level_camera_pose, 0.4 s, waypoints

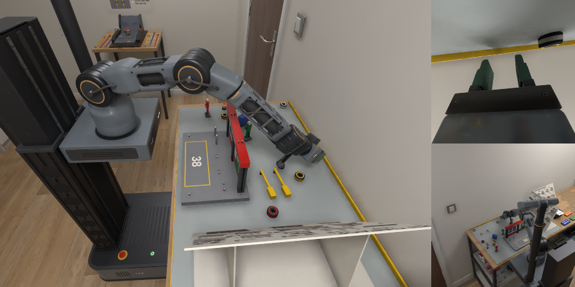R 358 555 573, 71 61 35, -44 0 90, 44. Base. Camera 609, 0 67 74, 100 -1 0
R590639393571561535456500590044 B500500500

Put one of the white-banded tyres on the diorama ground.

R583637401560561552434500575044
